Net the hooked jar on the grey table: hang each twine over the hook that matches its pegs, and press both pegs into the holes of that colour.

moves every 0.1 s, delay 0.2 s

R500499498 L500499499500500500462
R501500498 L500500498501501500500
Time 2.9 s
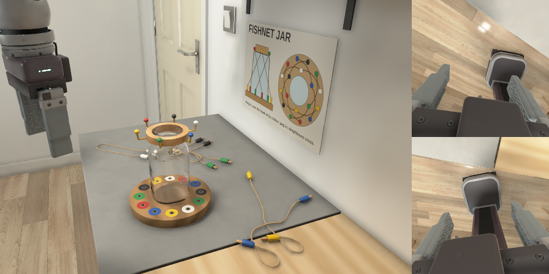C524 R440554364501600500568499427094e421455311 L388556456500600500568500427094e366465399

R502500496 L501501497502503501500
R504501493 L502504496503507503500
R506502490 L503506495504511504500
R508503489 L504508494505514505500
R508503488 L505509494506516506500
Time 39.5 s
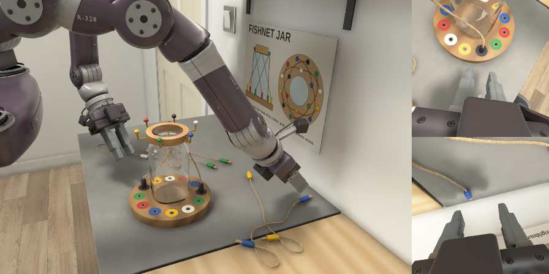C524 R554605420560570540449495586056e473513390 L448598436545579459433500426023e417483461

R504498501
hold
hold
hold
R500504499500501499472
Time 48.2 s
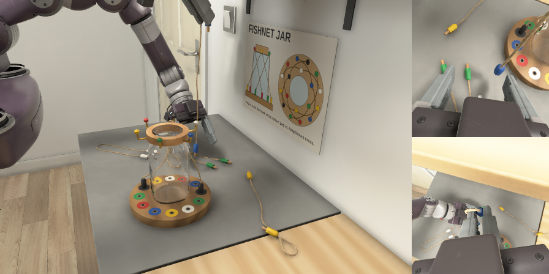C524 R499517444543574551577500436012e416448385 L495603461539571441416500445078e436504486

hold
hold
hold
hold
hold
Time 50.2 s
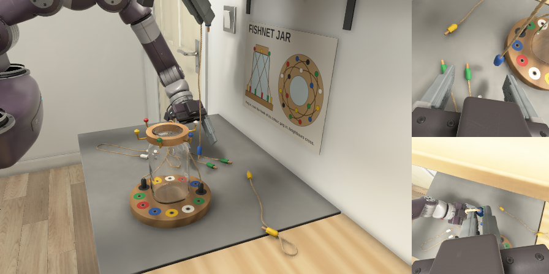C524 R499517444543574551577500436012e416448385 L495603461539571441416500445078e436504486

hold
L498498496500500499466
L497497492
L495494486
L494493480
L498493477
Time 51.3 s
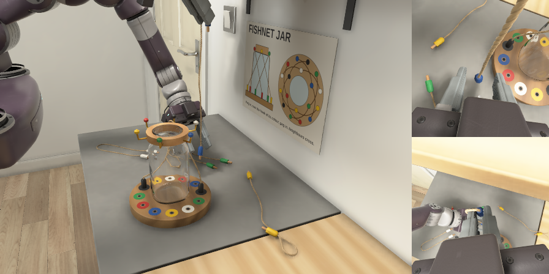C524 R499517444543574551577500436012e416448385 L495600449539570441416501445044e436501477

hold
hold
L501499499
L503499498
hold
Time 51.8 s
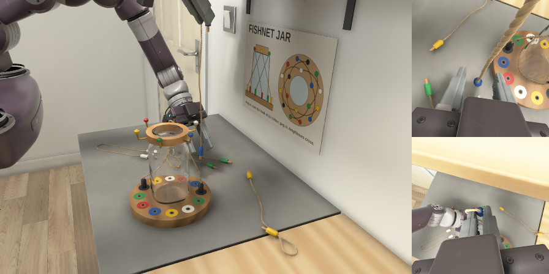C524 R499517444543574551577500436012e416448385 L496600448539570441416500445044e436501477

hold
hold
L499499500500500500460
L499500500500500500460
L499500500500500500461
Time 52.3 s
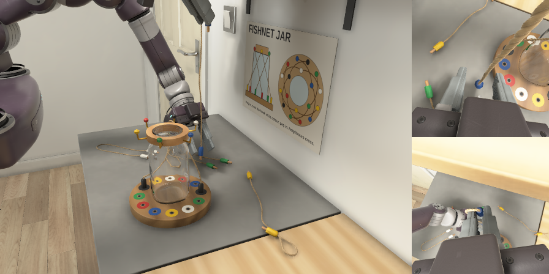C524 R499517444543574551577500436012e416448385 L497600448539570441416500445044e437501477

L499499500
hold
hold
hold
hold
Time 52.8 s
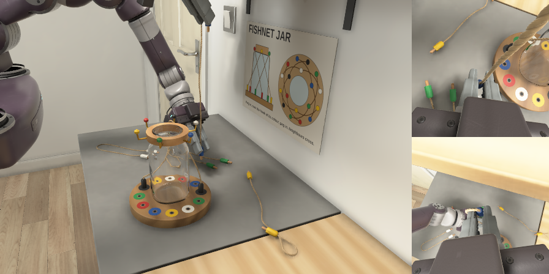C524 R499517444543574551577500436012e416448385 L497600448539570441416500445012e437501477

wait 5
R497499495 L502499501
R494500488 L505500502500501500500
R490504477 L507501503
R486507468 L508501504501501500500
R482511461500499501500 L508501503
R479514458e485494490 L509500503
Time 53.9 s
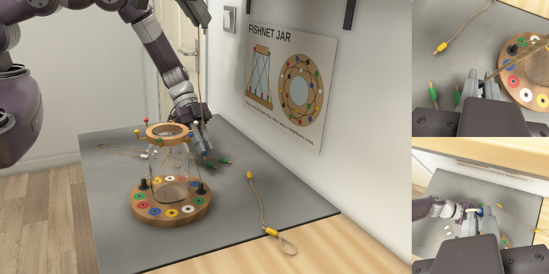C524 R495519435543574552577500436012e411447382 L500601449538571440416500446012e438503478

R480516456499498500500 L515496505
R481517455 L521490508500502499500
R482519455499499501500 L526484508499506499500
R482521457499499501500 L528480506499509500500
R479523459 L522482501500511500500
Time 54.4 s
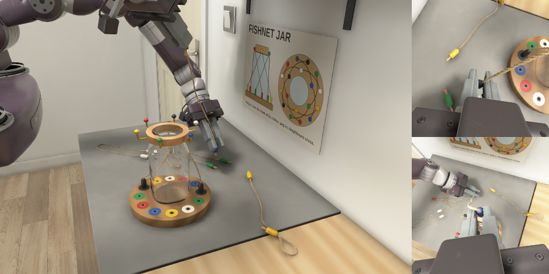C524 R485527411541573554579500439012e404445378 L510598452535571439413500451012e440508479

R475525462 L513484494500511499500
R472526464e502503497 L504486488500510499500
R471526466e504505495 L499489485500510500500e500505497
R473524470e506506494 L497492484500509500500
R477521475e508504493 L496493485500508500500
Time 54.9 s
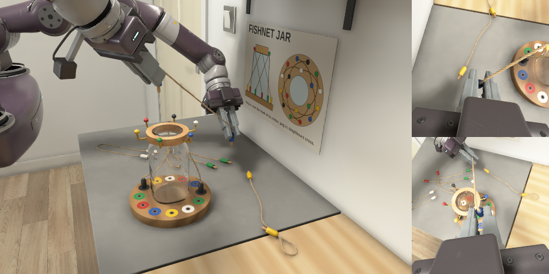C524 R472541389541573554579500439012e405446376 L516589448521571433404500471012e443516478

R483516482e507503493 L496495489499505500500
R488511488e505503495 L496497493499503500500e501501498
R493505494 L497498496500502500500
hold
R498499500499500500500
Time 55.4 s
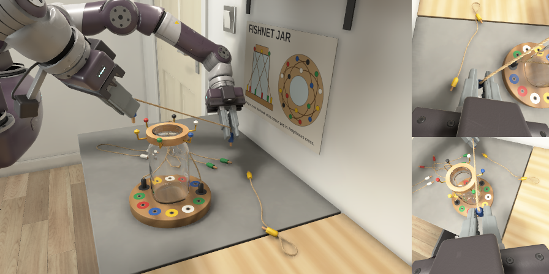C524 R465547382541574554579501439012e408448372 L515588443515571432402500478012e444517475

hold
L499499501
hold
L498499501
hold
hold
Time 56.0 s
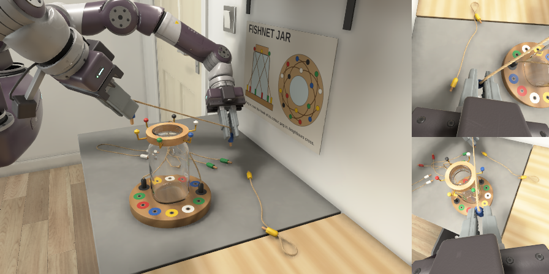C524 R465547382541574553579500439012e407448373 L515588443516571431402500478012e444517475

L499499501
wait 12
R498500500500497500500 L498502500
R498502500499494500500 L498505500
R498505500499491501500 L497509500499498500500
R496509500499487501500 L497513499
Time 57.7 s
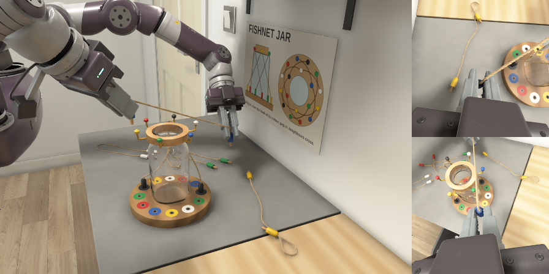C524 R465548382539574554581500442012e409449372 L514589443516571431402500478012e444518476

R495516498499485500500 L496515498499498499500
R494522496499486500500 L496514497
R493525493499490500500 L496510498
R492525491499495500500 L496507498
R492525491499498500500 L497504498
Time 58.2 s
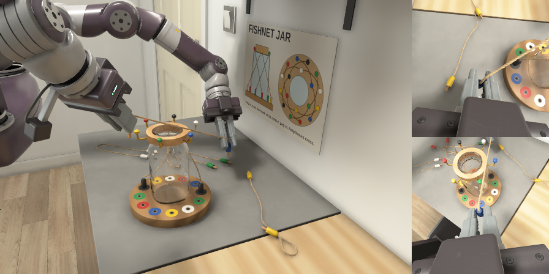C524 R464556381524575561593500463012e422453363 L513596442518570431403500475012e444520475

R492525492499499500500 L497503498
R494526494
R496527496499500500500 L498500499
R498530499 L499499499
R500532501 L499499499
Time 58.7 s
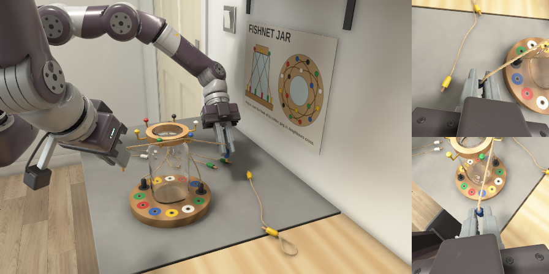C524 R461572376522575562594500466012e432463353 L512598441518570431403500475012e444520475

R502534503 L499498499
R503536505 L499498498500501500500
R506538510 L495500496500503500500
R508537517 L489504494500506500500
R509529526500500499500 L478509489500511500500
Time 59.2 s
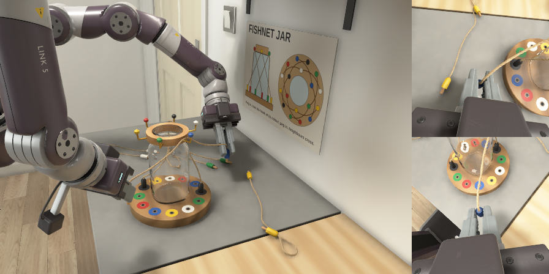C524 R463592379522575562594501467012e445480346 L512598439517570431403500477012e444521474

R509519533 L469511485500516500500
R508511534 L468508485500518500500
R507507530 L472505488500519500500
R505504524501501499500 L476502490500518501500
R504502519 L481500492500516501500
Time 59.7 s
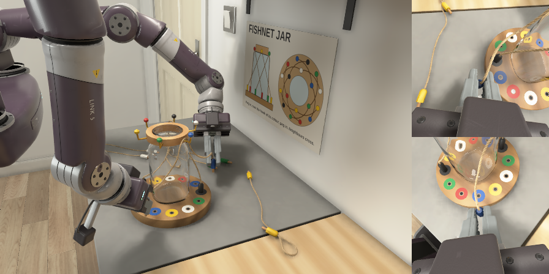C524 R468603394522575562594500467012e455491358 L499603432497570429400501505012e445522470

R503500513 L486500495500512500500
R501499509 L491500498500507500500
R500498505 L495499499500503500500
L497499500
hold
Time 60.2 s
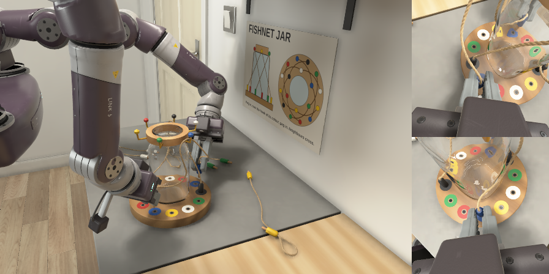C524 R469604401522575563594500466012e456492364 L493604430484571431403500523012e445525468

hold
hold
hold
hold
R499501499 L497500497501500499500
R499503498501500499500 L494501494502500499500
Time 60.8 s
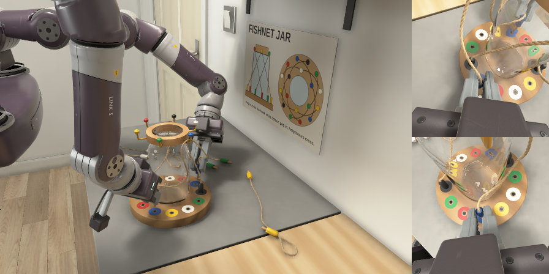C524 R469604401523575563594500466012e456492364 L493604430484571431403500523012e445525468

R499504499 L494501494503500499500
R499504500 L495500496
R499504500 L497502498501501499500
R498504501 L498503500
R498504501 L498504501
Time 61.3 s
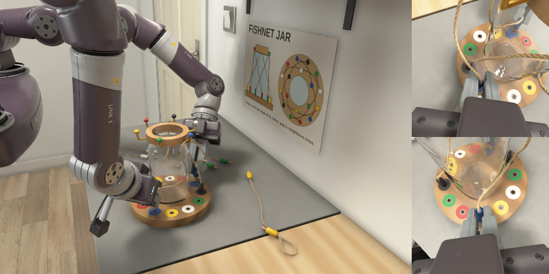C524 R470607400523574564594500466012e457495363 L491605427485573434403501523012e445521466

R499504500 L499504501
L499504500
L499504500
hold
hold
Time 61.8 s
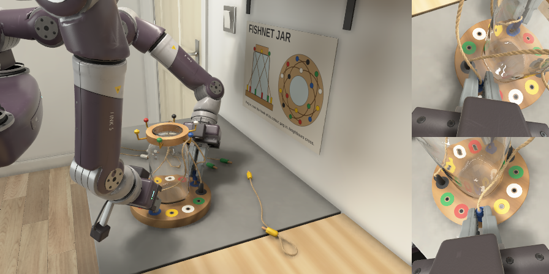C524 R469608400523573564594499466012e458497363 L491608427485573434403501524012e445524466

hold
R499502501 L499502501
R499504501 L499504501
R499505501 L499506501
R499505500 L499505501
R499506500 L499506501
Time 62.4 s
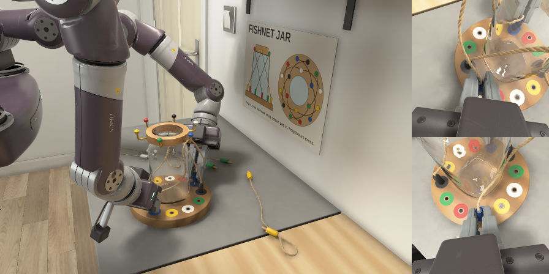C524 R469609400523573564594499466012e458498363 L491609427485573433403501524012e445525466

R499507501 L499507501
hold
L499504501
hold
hold
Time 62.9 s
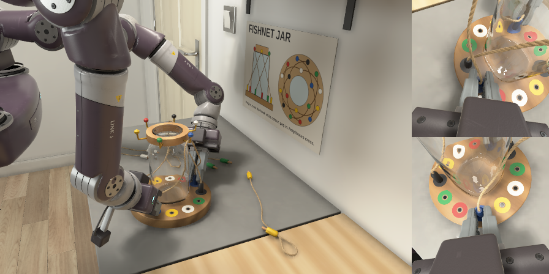C524 R469611400524573564594499466012e459499362 L491610427485573433403501524012e445527466

R499501501 L499501501
R499500501499500501511 L499500501501500500511
hold
L498499501
R498498500
L498498500
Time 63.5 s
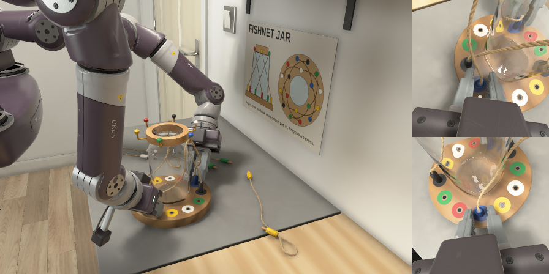C524 R470611400523574564594500466023e459499363 L491611427484573434403501524023e445526466

R497497496 L499497504
R495494491 L500494510
R493488483 L503487518
R491481478 L505480524
R490477476 L505476526
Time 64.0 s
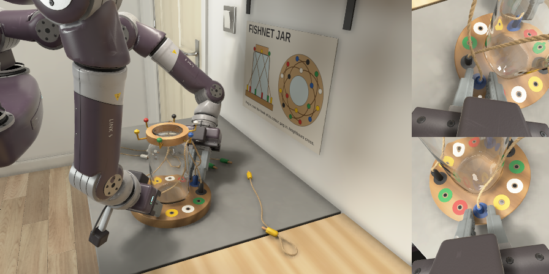C524 R468609397523574564594500466023e457496358 L492609430484573434403501524023e445525468

R490476478 L504476524
R493481484 L502481518
R495488491 L501488511
R497495496 L501494505
hold
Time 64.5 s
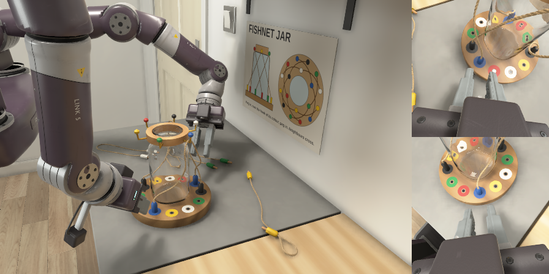C524 R464599386523574563594500466023e450486350 L494598441485573434403501524023e444520474

hold
hold
R497499503499499500533 L496496503500499499500
R495499506496497500500 L494493506
R491500510493494500500 L491488510500498499500
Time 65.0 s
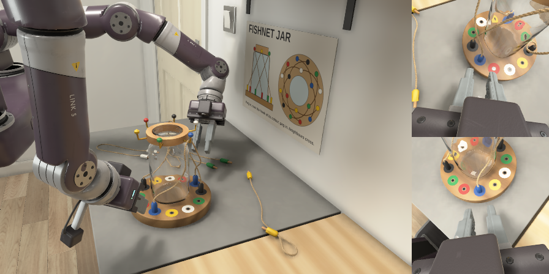C524 R464598386523574563594500466023e449486350 L495597442485573434403501524023e444519475

R486501514490492501500 L487483513500497499500
R482501516487491502500 L482477514500497498500
R478500516485490502500 L476475512500497498500
R475500516485490502500 L472472509501498499500
R474500516485490502500 L470471505501499500500
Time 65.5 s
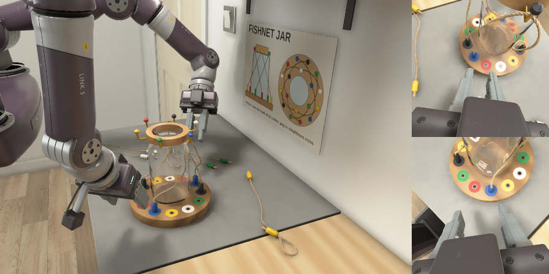C524 R458599392514584552598497479056e447480364 L488589448491574433402504518023e439500479

R474499515485489501500 L470470500501499501500
R476498515486488500500 L470470496
R478497517487487500500 L471470493501500501500
R480496518487487499500 L474469491
R483495519488487497500 L477469490500501500500
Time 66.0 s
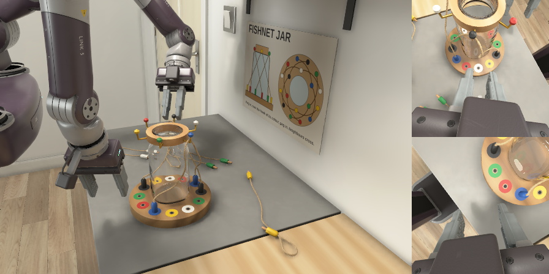C524 R445599400505596528600495501056e436474385 L473574448493575434401504515023e428479477

R486493522490486496500 L478469488500501500500
R490493526490485495500 L481467485
R493493528490486495500 L484465483
R497492533490487494500 L488462481
R502492537489488493500 L492459479
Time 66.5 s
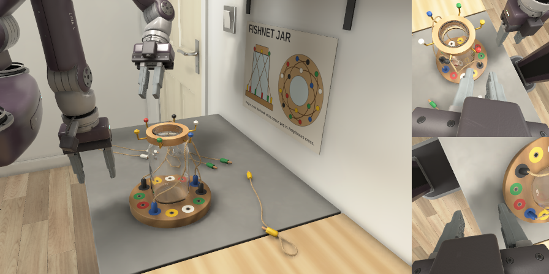C524 R437596414508599505595490530056e420471399 L461555441494575435401505515023e415464472

R509493541489489492500e497503537 L498457477499501500500e488490493
R516495542489489492500 L503457476
R525498542490489491500 L508460475
R532500540490488491500 L510463474
R537502536491487491500 L511469474499501501500
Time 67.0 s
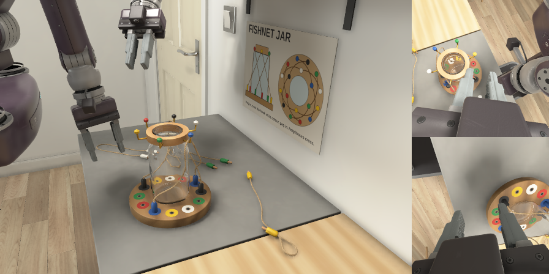C524 R443593433522597489585486550056e418474417 L461535430493575435401505516023e405456466

R540504532491487491500 L510473474
R543506529492486491500 L508477474
R544508527492485492500 L506480475499501500500
R545508524492485492500 L504482475499501501500
R546508522492485492500 L503484476499501501500
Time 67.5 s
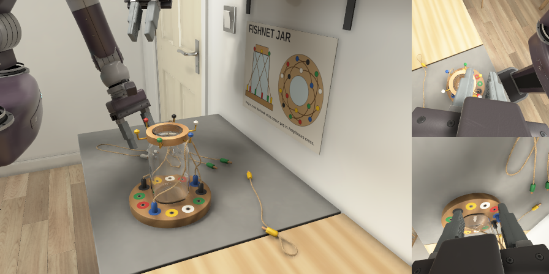C524 R463595451540589480568486572056e425486431 L467521417492575434401504517023e406457461

R546509521491485492500 L501487475499501501500
R547509519491485492500 L499488475499502500500
R548509518492485491500 L497489475499502500500
R547509517492486491500 L496490476499502501500
R542507515492488492500 L495492478499502501500
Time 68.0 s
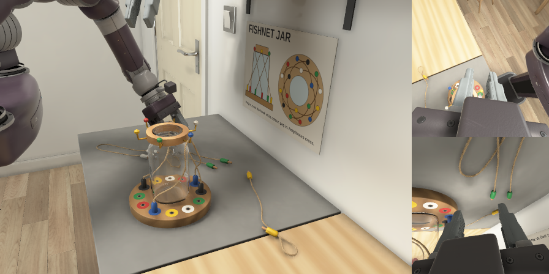C524 R488601463557579478545493589056e434503439 L468513404488574434402502520023e408458456

R537505512494489492500 L495494481499502501500
R529504510496491493500 L496495485
R521502507497494495500 L496496489500501500500
R512500503 L497497494
hold
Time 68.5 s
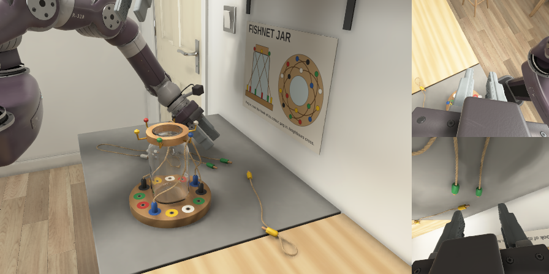C524 R507605471570568480527500596056e439517441 L466510394485574434403501523023e409460452

hold
hold
hold
L499500499
R500499498 L499500498
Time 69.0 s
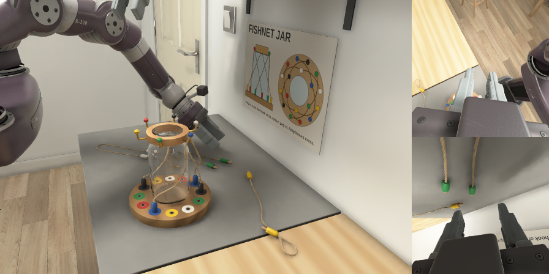C524 R509605471571567481526500597056e440518441 L466510393485574434403501523023e409460451

hold
R500499499
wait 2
R501503497500500499472
R504509494500501499500
R507518492500504500500
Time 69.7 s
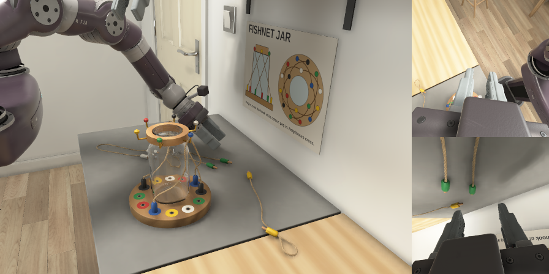C524 R510605471572567481526500597050e440518441 L466510393485574434403501523023e409460451

R507524491500505500500
R504521494500503499500
R501514497
R499507499
hold
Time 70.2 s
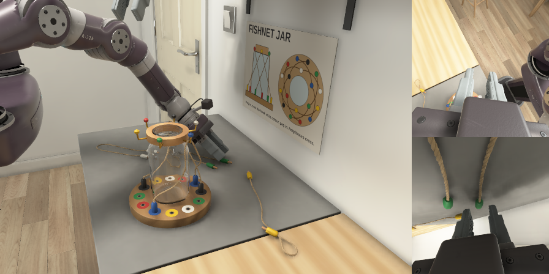C524 R513615468571567476531500595028e442529441 L466510393485574434403501523023e409460451

hold
hold
R499500500500501501500
R499501500500501501472
hold
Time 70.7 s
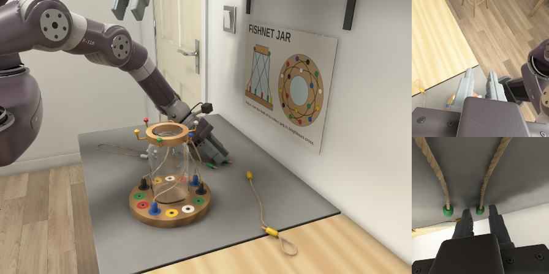C524 R512617467570567476532500595028e442530441 L466510393485574434403501523023e409460451

hold
hold
hold
hold
hold
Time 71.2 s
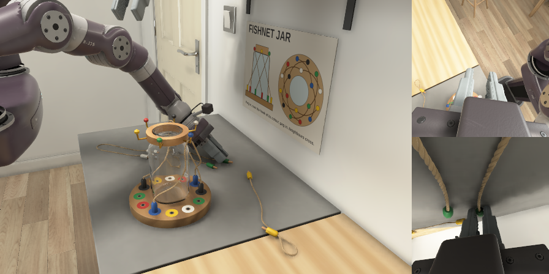C524 R513617468570567476532500595012e442530441 L466510393485574434403501523023e409460451

R499493500
R497486499501500500500
R488479497502501501500 L502501502499498499500
R478476495503503502500 L505503506499495498500
R468476493508506504500 L512506514498491496500
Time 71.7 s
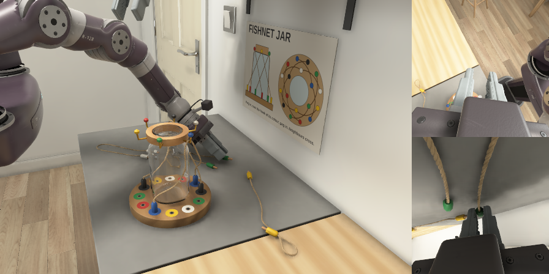C524 R511612467570568477532499595012e442523441 L467510393486573433403501522023e409460452

R460477491512508506500 L519509522498486495504
R455478490514509506500 L521512529498484495500
R453478488515510506500 L520514533499483494508
R454478487515511506500 L519516536500483494500
R456478486515511505500 L517518539501483495509
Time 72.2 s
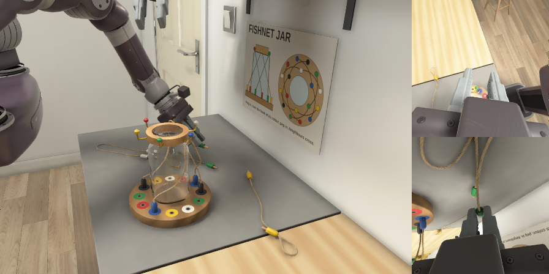C524 R490600463561578486544481588012e432499436 L476516406509571430401510498035e405456458

R460479486515510505500 L515520544502483496500
R463480485515510506500 L513521547503483497509
R468481486515510506500 L511523549504484498500
R473481486515510505500 L508525549504485499510
R479481487516510505500 L505527549504486499500
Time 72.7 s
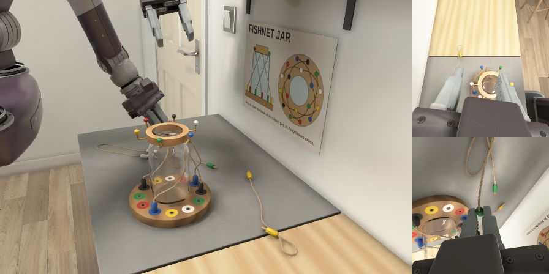C524 R469589456553585499561463570012e421481423 L484527430533571438407517469053e403455465

R485481489516509505500 L503527548504488500511
R492481490515509504500 L502528546504489501500
R500480491515510504500 L501530544503490501504
R507478494516510504500e498486474 L500530541502493501500
R514476496516510504500e501486479 L499530537502495502500
